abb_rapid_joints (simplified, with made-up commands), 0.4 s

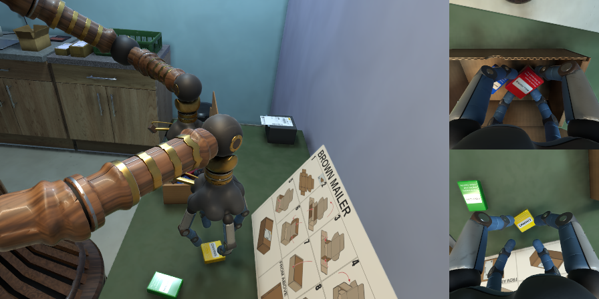R joints 53 66 -90 92 66 -90 21, 709 -310 875, 0 0 -100, 95 32 0, 65, tips 0 -42 179, 42 0 179, 0 43 178, -43 0 178. L joints 28 57 -88 92 57 -93 16, 655 29 832, -1 0 -100, -68 73 1, 69, tips 0 44 179, 32 0 178, 1 -45 178, -33 0 178. Torso joints 382. Base. Camera 631 -798 1453, 15 82 -55, 99 -13 6
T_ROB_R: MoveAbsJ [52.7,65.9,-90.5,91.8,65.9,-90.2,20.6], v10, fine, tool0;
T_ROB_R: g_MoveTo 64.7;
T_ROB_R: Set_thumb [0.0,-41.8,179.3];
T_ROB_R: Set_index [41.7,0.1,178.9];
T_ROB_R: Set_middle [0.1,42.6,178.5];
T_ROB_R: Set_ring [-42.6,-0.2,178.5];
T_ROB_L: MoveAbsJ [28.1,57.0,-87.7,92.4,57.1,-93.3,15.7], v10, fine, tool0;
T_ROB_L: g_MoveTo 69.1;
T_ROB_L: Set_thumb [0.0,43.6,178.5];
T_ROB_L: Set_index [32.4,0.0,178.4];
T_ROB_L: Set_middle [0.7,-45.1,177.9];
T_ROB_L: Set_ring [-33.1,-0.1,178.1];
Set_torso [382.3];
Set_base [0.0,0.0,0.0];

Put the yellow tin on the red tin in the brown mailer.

T_ROB_R: MoveAbsJ [52.5,62.4,-91.0,89.4,62.3,-88.8,29.2], v100, fine, tool0;
T_ROB_R: g_MoveTo 64.8;
T_ROB_R: Set_index [41.6,0.1,179.0];
T_ROB_R: Set_middle [0.1,42.7,178.4];
T_ROB_R: Set_ring [-42.7,-0.2,178.4];
T_ROB_L: MoveAbsJ [28.1,56.1,-88.3,91.5,56.1,-92.1,15.2], v40, fine, tool0;
T_ROB_L: g_MoveTo 54.2;
T_ROB_L: Set_thumb [0.0,34.4,175.5];
T_ROB_L: Set_index [19.3,-0.2,173.4];
T_ROB_L: Set_middle [1.2,-31.4,173.2];
T_ROB_L: Set_ring [-20.3,0.0,172.4];
Set_base [0.0,0.1,0.0];
